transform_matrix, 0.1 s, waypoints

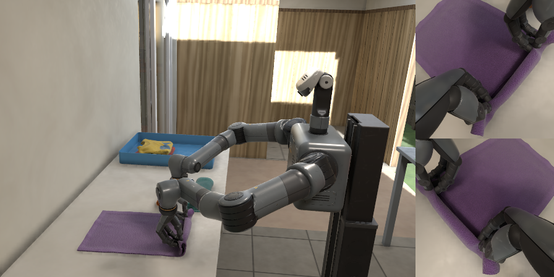R 535 -63 841, -58 -1 -82, 78 29 -55, 0, tips 18 45 121, 25 59 125, 6 57 124, -13 52 121. L 525 106 840, -58 -1 -81, -79 25 56, 0, tips 19 -44 121, 25 -60 125, 6 -60 125, -13 -52 121. Base. Camera 312 1264 1605, 10 -95 -30, -99 -11 3
right matrix: -0.243 0.780 -0.577 0.535 0.956 0.294 -0.006 -0.063 0.165 -0.553 -0.817 0.841; gripper: 0.000; thumb: 0.018 0.045 0.121; index: 0.025 0.059 0.125; middle: 0.006 0.057 0.124; ring: -0.013 0.052 0.121
left matrix: -0.194 -0.788 -0.584 0.525 -0.968 0.249 -0.014 0.106 0.156 0.563 -0.812 0.840; gripper: 0.000; thumb: 0.019 -0.044 0.121; index: 0.025 -0.060 0.125; middle: 0.006 -0.060 0.125; ring: -0.013 -0.052 0.121
base: 0.000 0.000 0.000

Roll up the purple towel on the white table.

right matrix: -0.229 0.735 -0.638 0.539 0.956 0.293 -0.005 -0.063 0.183 -0.611 -0.770 0.837; thumb: 0.021 0.068 0.108; index: 0.023 0.038 0.116; middle: 0.006 0.049 0.120
left matrix: -0.179 -0.743 -0.645 0.530 -0.969 0.248 -0.017 0.105 0.172 0.622 -0.764 0.838; thumb: 0.021 -0.069 0.108; index: 0.023 -0.039 0.116; middle: 0.006 -0.049 0.120; ring: -0.013 -0.054 0.121
